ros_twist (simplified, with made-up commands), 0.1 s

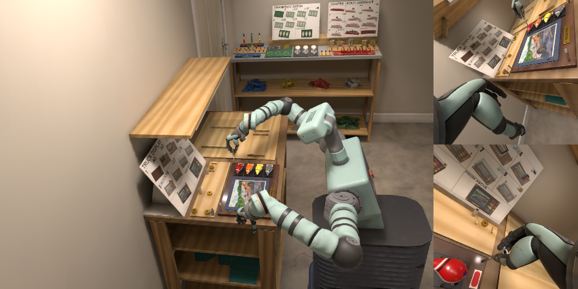R 617 -180 103, 0 0 -100, 94 -35 0, 6, tips 14 29 104, 20 47 105, 5 49 105. L 481 337 110, 0 0 -100, -82 57 0, 41, tips 13 -2 104, 12 -76 105, 5 -37 62. Base. Camera 294 1300 1085, 22 -82 -53, -97 -20 -10

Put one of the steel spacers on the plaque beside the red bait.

right_twist: {linear: {x: -0.003, y: -0.001, z: -0.013}, angular: {x: 0.00, y: 0.00, z: 0.00}}
right_gripper: {position: 0.000}
right_thumb: {thumb_x: 0.000, thumb_y: 0.000, thumb_z: 0.000}
right_index: {index_x: 0.000, index_y: 0.000, index_z: 0.000}
right_middle: {middle_x: 0.000, middle_y: 0.000, middle_z: 0.000}
left_twist: {linear: {x: 0.000, y: 0.000, z: 0.000}, angular: {x: 0.00, y: 0.00, z: 0.00}}
left_gripper: {position: 0.042}
left_thumb: {thumb_x: 0.000, thumb_y: 0.000, thumb_z: 0.000}
left_index: {index_x: 0.000, index_y: 0.000, index_z: 0.000}
left_middle: {middle_x: 0.000, middle_y: 0.000, middle_z: 0.000}
cmd_vel: {linear: {x: 0.000, y: 0.000}, angular: {z: 0.00}}
